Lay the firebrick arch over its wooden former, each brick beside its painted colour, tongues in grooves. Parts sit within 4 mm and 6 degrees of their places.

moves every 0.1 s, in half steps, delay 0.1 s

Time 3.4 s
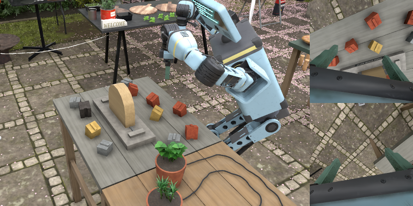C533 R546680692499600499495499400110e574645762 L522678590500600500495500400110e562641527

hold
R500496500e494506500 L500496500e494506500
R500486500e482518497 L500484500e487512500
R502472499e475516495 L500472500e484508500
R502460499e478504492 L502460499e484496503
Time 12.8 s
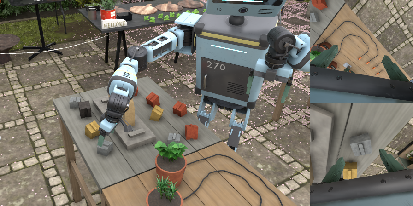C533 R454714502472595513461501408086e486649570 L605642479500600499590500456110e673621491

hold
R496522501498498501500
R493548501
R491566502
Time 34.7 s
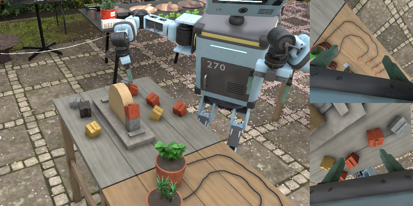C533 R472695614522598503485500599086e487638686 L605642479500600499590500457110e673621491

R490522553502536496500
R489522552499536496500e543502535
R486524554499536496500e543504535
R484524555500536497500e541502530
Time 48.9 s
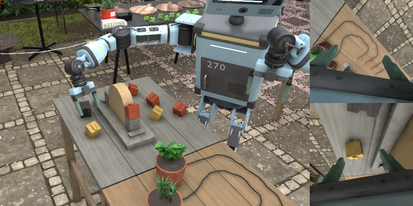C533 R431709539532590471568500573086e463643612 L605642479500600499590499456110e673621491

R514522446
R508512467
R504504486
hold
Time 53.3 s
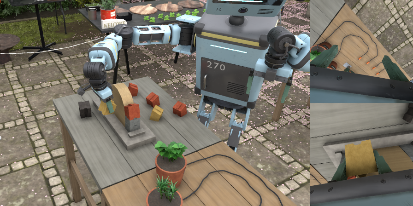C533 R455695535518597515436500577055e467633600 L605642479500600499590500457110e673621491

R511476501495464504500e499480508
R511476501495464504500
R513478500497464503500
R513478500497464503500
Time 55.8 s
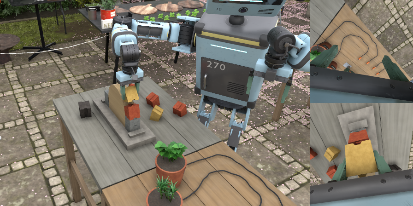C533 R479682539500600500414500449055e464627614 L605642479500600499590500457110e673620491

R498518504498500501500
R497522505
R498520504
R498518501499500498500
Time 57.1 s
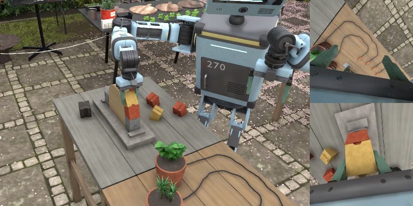C533 R478689540500600499414499449060e463630615 L605642479500600499590500456110e673620491

hold
hold
R500496500501500502518
R500478500
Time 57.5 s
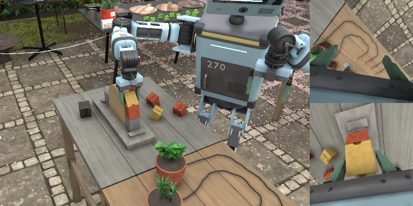C533 R478689540500600499414499449082e463630615 L605642479500600499590500456110e673620491

R500454500
R500434500
R500422500e504468502
R502432499
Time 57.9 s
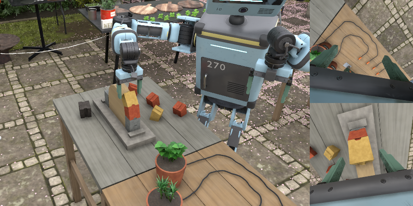C533 R478675540499600499414499449086e464625615 L605642479500600499590500457110e673621491

R502454499
R500476500
hold
hold
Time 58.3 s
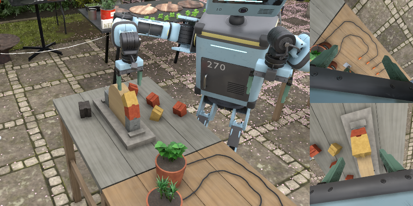C533 R478669540499600499414499449086e464623615 L605642479500600499590500456110e673621491

hold
B499498497
B495493490
B491486480
B486479471
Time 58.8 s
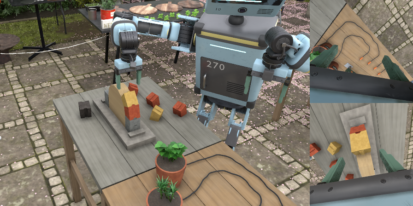C533 R475669546499600500412499452086e463623622 L600642481500600500589500454110e668621492

B482473463
B480470459
B479469457
B480470458
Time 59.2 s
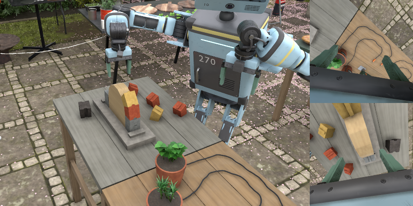C533 R461669577499600499407499463086e459623653 L577642498500600499582499443110e646621499

B482473462
B485477468
B489483476
B494490486
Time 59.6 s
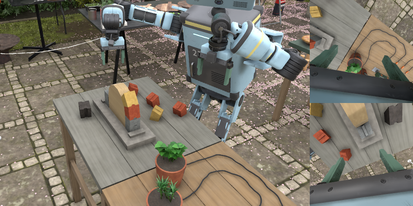C533 R452669603499600499404499472086e458623679 L560642513500600499576499435110e629621506

R502498493500500500500
R502500493
hold
hold
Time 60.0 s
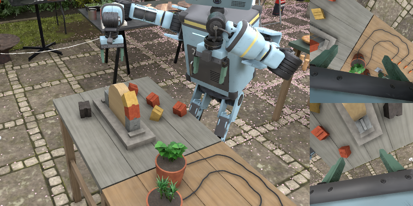C533 R452669604499600499404499473086e458623681 L559642512500600499576500435110e627621507

hold
hold
hold
hold
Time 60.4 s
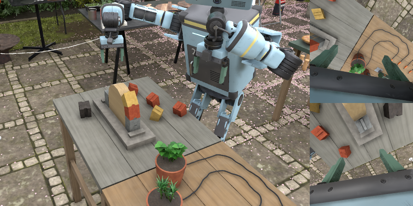C533 R452669604499600499404499473086e458623681 L559642513500600499576500435110e627621507

R518514500500508500500
R538530499500518500500
R551542499500528500500
R560546496500534500500
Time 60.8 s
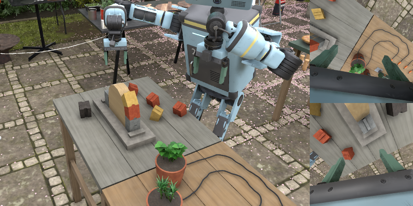C533 R459675604499600499401499486086e458625681 L559642513500600499576500435110e627621507

R563548497500536500500
R561548498500536500500
R558546498500536500500
R556544495500538500500
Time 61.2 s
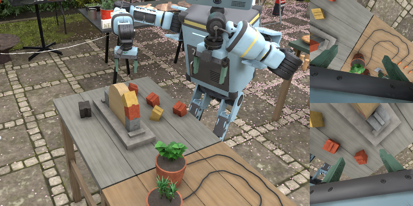C533 R472685603499600500401499513086e457627679 L559642513500600499576500435110e627621507

R553544494499538498500e497506481
R554546496499536498500e499504474
R554546496500536500500
R557544496502538499500
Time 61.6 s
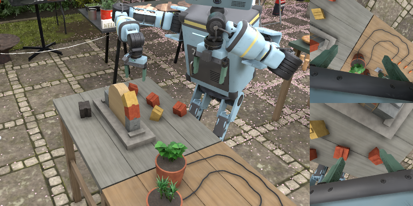C533 R484695602499600500409499540086e456629673 L559642513500600499576500435110e627620507

R558546498500538500500
R558546498500538500500
R561548498499536498500
R560546496499532498500
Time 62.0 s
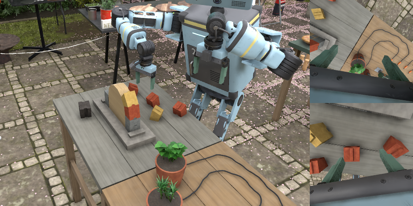C533 R498706602500600500424500565086e456634664 L559642513500600499576499435110e627621507

R549540496500526500500
R536530496500520500500
R519516497
hold
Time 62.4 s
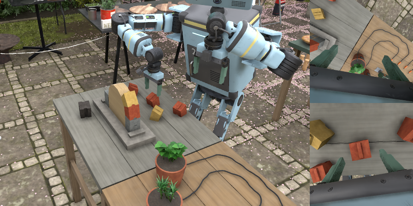C533 R506713601500600500434500575086e457638657 L559642513500600499576500435110e627621507

R500500500
hold
R500504500
R500528500e500510494
R499556498e502524487
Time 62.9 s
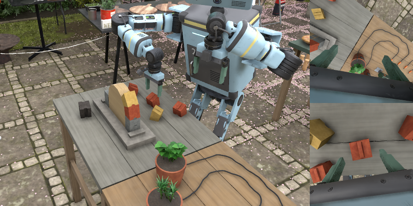C533 R506714601500600500434500575086e457639657 L559642513500600499576500435110e627621507

R500570500500500503500e504536486
R500568500500500503460e505538488
R500546500500500500460e502526493
R501522502500500500460e500512497
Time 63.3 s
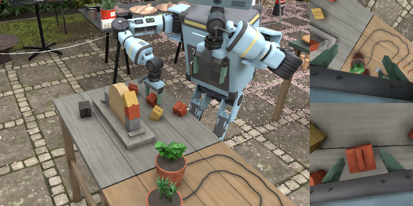C533 R506728601499600500434499575075e458646654 L559642513500600499576500435110e627621507

R500506500500500500460
R500500500500500500460
R500500500500500500490
R500500500500500500490
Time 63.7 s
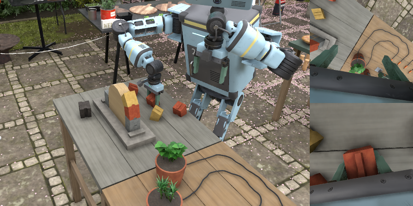C533 R506730601499600500434500575055e458647654 L559642513500600499576500435110e627621507

R500500500500500500490
hold
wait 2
R496478498
R490456498500498500500
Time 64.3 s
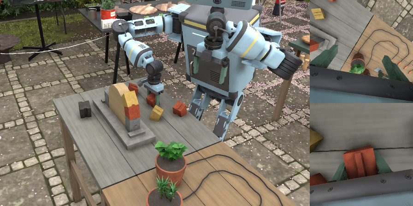C533 R505728601500600500434500575055e458646655 L559642513500600499576500435110e627621507

R478442495500488500500
R466438494500476500500
R459444492500470500500
R455454493500466500500
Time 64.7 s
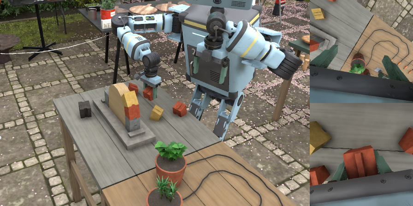C533 R499716600500600500423500564055e457638660 L559642513500600499576500435110e627621507

R455460491500464500500e498470523
R455466491500464500500e500474518
R454472492502466499500e500482516
R452474493502466499500
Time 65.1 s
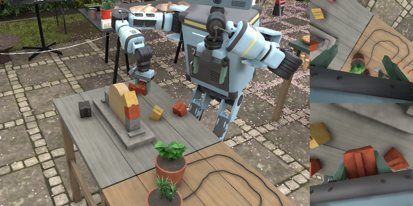C533 R489708598500600500409500541055e456633665 L559642513500600499576500435110e627621507

R452476493500464500500
R454476495498464501500
R455476499500464500500
R456474503500464500500
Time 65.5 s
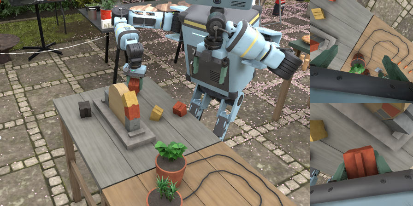C533 R478703597500600500401500515055e456632669 L559642513500600499576500435110e627621507

R456474503500466500500
R455478499500466500500
R452480493501464502500
R450482490501464502500
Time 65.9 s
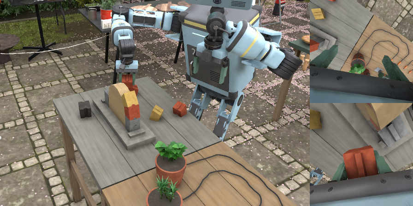C533 R468698597500600500401500488055e456631672 L559642513500600499576500435110e627621507

R449484486500464500500e500490494
R447486484500466500500
R446488480500466500500
R448494479500468500500
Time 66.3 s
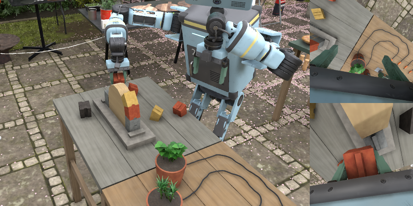C533 R456695593500600500408500462055e456629669 L559642513500600499576500435110e627621507

R456500479500476500500
R466500482500484500500
R482498489498490501500
hold
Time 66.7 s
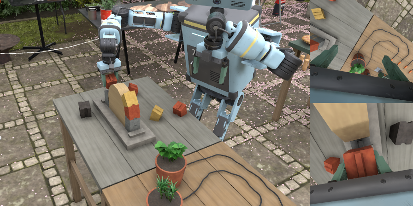C533 R449695589500600500414500449055e456630665 L559642513500600499576500435110e627621507

hold
R506508495
R510518487
R510522487
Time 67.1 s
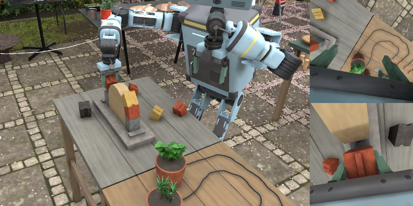C533 R450698588500600500414500449055e456631664 L559642513500600499576500435110e627621507

R507518489
R503514495
R502510499
R500506500
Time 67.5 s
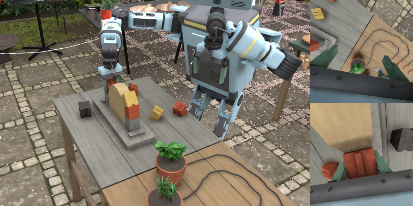C533 R451701587500600500414500449055e456633662 L559642513500600499576500435110e627621507

R500504500
hold
hold
R500502500500498500513
hold
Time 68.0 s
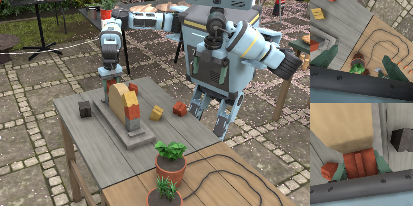C533 R451702587500600499414499449055e456633662 L559642513500600499576500435110e627621507

R500502500500500500500
R500500500
R502486499500500500518
R502464499
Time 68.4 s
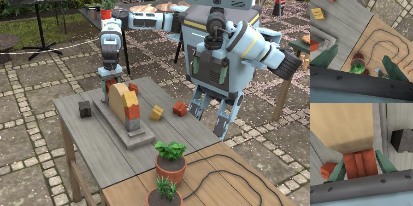C533 R451702587500600499414499449074e456633662 L559642513500600499576500435110e627621507

R504440492e504468499
R511424485
R523420483499496498500
R541430489497488497500
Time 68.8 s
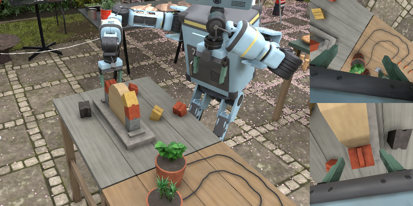C533 R453688584500600499414499448086e457626661 L559642513500600499576500435110e627621507

R561446495496482495500
R581468502493476495500
R592490506493474495500
R598510504495472494500e500498500
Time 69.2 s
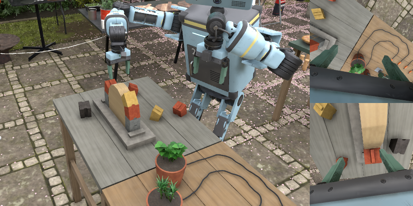C533 R468678584503600495423499436086e458623663 L559642513500600499576500435110e627621507

R597528497495470491500e499506490
R592540491495470491500e499518480
R584548481494470492500e501522467
R579556475495470491500e502528459
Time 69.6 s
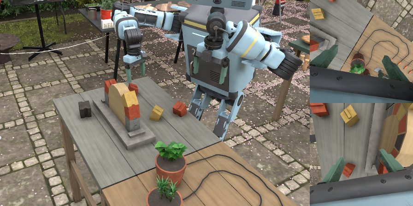C533 R488685583509599492440500420086e458626658 L559642513500600499576500435110e627620507

R572564470495470491500e505532451
R563568463495472491500
R553568460495476491500
R546572461496478493500
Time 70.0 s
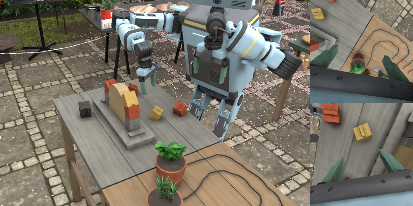C533 R503699575518598492459500409086e460634646 L559642513500600499576499435110e627621507

R534564469498484494500
R519550479
R509530489500498500500
R505512496
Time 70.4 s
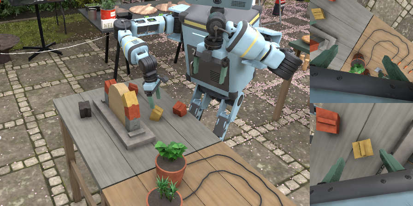C533 R510712569522597493468500405086e462641639 L559642513500600499576500435110e627621507

hold
hold
R500528497
R502556496
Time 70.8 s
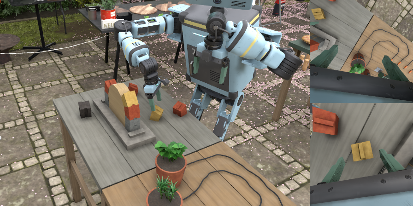C533 R510713569521597493468500405086e463643638 L559642513500600499576500435110e627620507

R505568496e507532489
R503566497497502500460e508530491
R504546499497502500460
R503522500500500500460
